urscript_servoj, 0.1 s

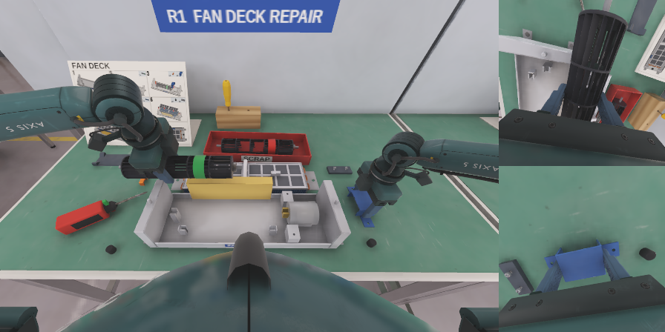R joints 95 66 -118 109 -96 68 -46, 405 -332 18, -1 -1 -100, -100 0 1, 68. L joints 96 54 -95 123 -99 82 -21, 425 195 150, 24 -1 -97, 97 0 24, 57. Torso joints 367. Base. Head 0 47. Camera 109 0 494, 68 0 -73, 0 -100 0
servoj([1.6506, 1.1516, -2.0516, 1.8983, -1.6809, 1.1898, -0.8066]) # right
rq_move(97) # right
servoj([1.6749, 0.9492, -1.6539, 2.1432, -1.7357, 1.4392, -0.3626]) # left
rq_move(124) # left
set_torso([0.367])
set_base([0.000, 0.000, 0.0000])
set_head([-0.0015, 0.8213])

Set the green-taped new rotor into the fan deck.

servoj([1.6477, 1.1507, -2.0528, 1.8968, -1.6828, 1.1862, -0.8062]) # right
rq_move(119) # right
servoj([1.6995, 0.8351, -1.6550, 2.2243, -1.7364, 1.4692, -0.1694]) # left
rq_move(147) # left
set_torso([0.368])
set_base([0.000, 0.000, -0.0003])
set_head([0.0005, 0.8204])
